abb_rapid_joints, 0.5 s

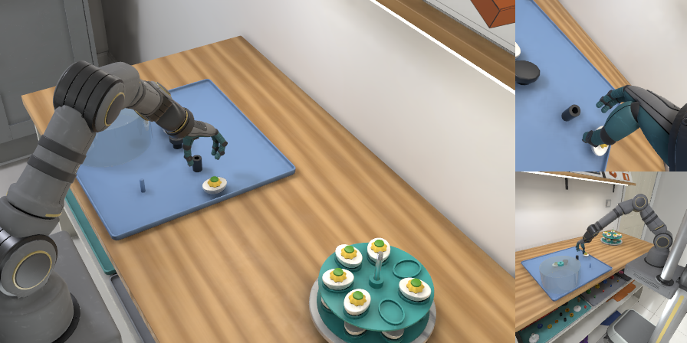R joints -18 39 25 96 -74 38 93, 507 279 65, 0 0 -100, 100 -2 0, 47, tips 12 9 105, 20 69 105, 5 69 106. Torso joints 587. Base. Camera 14 -820 1021, 38 67 -64, 87 -50 0
MoveAbsJ [-18.0,39.2,25.5,96.4,-73.6,37.5,93.1], vmax, fine, tool0;
g_MoveTo 47.2;
Set_thumb [12.5,9.3,105.0];
Set_index [20.4,68.8,105.2];
Set_middle [5.0,69.4,105.5];
Set_torso [587.4];
Set_base [0.0,0.0,0.0];

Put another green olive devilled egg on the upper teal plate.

MoveAbsJ [-18.2,39.3,25.5,96.2,-73.6,37.7,93.2], vmax, fine, tool0;
g_MoveTo 47.0;
Set_thumb [12.6,9.1,104.5];
Set_index [20.4,69.0,105.3];
Set_middle [5.0,68.9,105.5];
Set_base [0.9,-52.1,0.1];
